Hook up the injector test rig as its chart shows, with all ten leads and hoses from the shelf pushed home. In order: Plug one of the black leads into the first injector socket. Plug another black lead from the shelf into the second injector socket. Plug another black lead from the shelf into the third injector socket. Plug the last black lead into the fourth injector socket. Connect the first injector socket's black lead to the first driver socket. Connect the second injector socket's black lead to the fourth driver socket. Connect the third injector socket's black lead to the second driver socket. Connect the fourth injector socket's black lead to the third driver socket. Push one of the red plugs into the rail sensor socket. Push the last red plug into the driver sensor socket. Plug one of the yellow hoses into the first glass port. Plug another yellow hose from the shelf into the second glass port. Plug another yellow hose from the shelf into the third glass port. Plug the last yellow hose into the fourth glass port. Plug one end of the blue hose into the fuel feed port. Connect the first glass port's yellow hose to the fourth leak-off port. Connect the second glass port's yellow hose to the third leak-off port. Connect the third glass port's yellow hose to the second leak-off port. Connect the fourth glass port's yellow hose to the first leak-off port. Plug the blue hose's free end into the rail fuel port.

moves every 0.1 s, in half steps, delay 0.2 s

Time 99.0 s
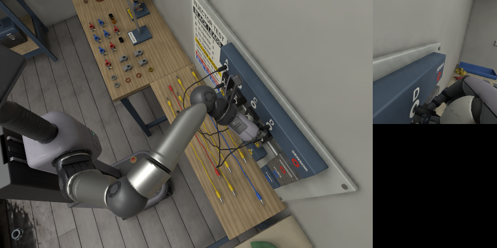C566 R542645307566573517543482411001t512530604i513549605m506538553r492536547e458624262

R512508519459498479500
R512508516460498480500
R510508513472498486500
R508506511484500492500
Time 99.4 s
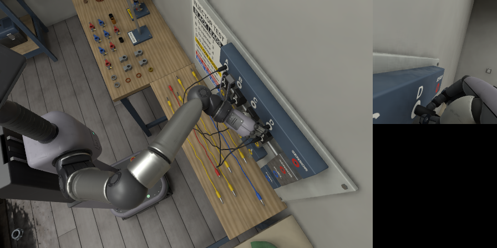C566 R543645308575566501539456419001t513529604i513549605m506538553r492536547e458622266

hold
hold
hold
R505504506t503513495i502486494
